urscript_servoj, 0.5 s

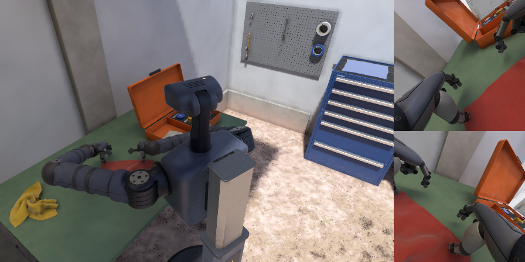R joints 60 15 -84 100 8 -92 100, 567 18 840, 30 9 -95, 92 -28 27, 65, tips 15 7 124, 24 86 126, 6 87 125, -10 40 66, -21 39 59. L joints 90 42 -117 79 -65 12 158, 673 179 843, 21 -17 -96, -73 62 -27, 65, tips 15 -7 125, 24 -87 125, 6 -87 125, -10 -41 66, -22 -39 59. Torso joints 647. Base. Camera -513 429 1803, 66 -48 -58, -59 -81 1
servoj([1.0487, 0.2574, -1.4602, 1.7472, 0.1376, -1.6032, 1.7392]) # right
rq_move(82) # right
set_thumb([0.015, 0.007, 0.124]) # right
set_index([0.024, 0.086, 0.126]) # right
set_middle([0.006, 0.087, 0.125]) # right
set_ring([-0.010, 0.040, 0.066]) # right
set_little([-0.021, 0.039, 0.059]) # right
servoj([1.5674, 0.7409, -2.0360, 1.3791, -1.1384, 0.2025, 2.7508]) # left
rq_move(82) # left
set_thumb([0.015, -0.007, 0.125]) # left
set_index([0.024, -0.087, 0.125]) # left
set_middle([0.006, -0.087, 0.125]) # left
set_ring([-0.010, -0.041, 0.066]) # left
set_little([-0.022, -0.039, 0.059]) # left
set_torso([0.647])
set_base([0.000, 0.000, 0.0000])

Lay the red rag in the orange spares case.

servoj([1.0825, 0.2575, -1.4138, 1.7902, 0.1779, -1.6568, 1.6994]) # right
rq_move(83) # right
set_ring([-0.010, 0.041, 0.066]) # right
servoj([1.6539, 0.7534, -2.0722, 1.4166, -1.1409, 0.2312, 2.7999]) # left
set_thumb([0.015, -0.008, 0.124]) # left
set_index([0.023, -0.087, 0.125]) # left
set_little([-0.021, -0.039, 0.059]) # left
set_base([0.000, 0.000, -0.0002])
